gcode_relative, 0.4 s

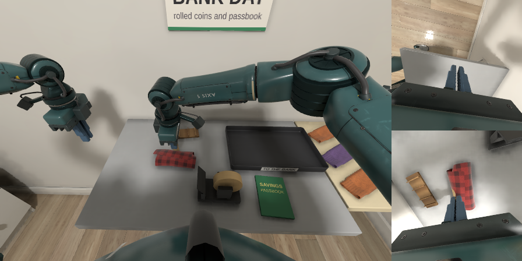R 475 88 856, 12 0 -99, -99 1 -12, 1. L 458 355 902, 0 -1 -100, 100 -1 0, 6. Base. Camera 112 3 1267, 72 3 -69, 4 -100 0

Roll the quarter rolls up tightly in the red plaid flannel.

T1 G91 G1 X-24.7 Y0.6 Z-21.8 A0.3 B-10.6 C-0.1 S0.0
T2 G91 G1 X0.0 Y0.0 Z0.0 A0.0 B0.0 C0.0 S7.9
